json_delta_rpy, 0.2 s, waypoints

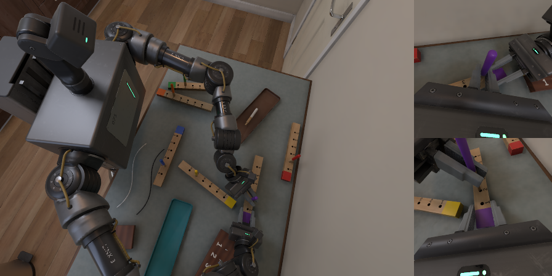R 609 -279 19, 16 81 -57, 98 -19 0, 34. L 623 -234 64, 64 -57 -51, -67 -75 0, 11. Base. Camera 421 -306 869, 0 36 -93, 99 10 4

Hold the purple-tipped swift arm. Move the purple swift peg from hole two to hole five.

{"right": {"position": {"x": 0.8, "y": -0.8, "z": -3.2}, "rotation": {"roll": -0.3, "pitch": 0.3, "yaw": -0.5}, "grip": 0.00}, "left": {"position": {"x": 1.6, "y": -0.3, "z": 6.8}, "rotation": {"roll": 0.0, "pitch": 0.1, "yaw": 0.1}, "grip": 0.00}, "base": {"forward": 0.2, "left": 0.0, "turn_left": 0.0}}
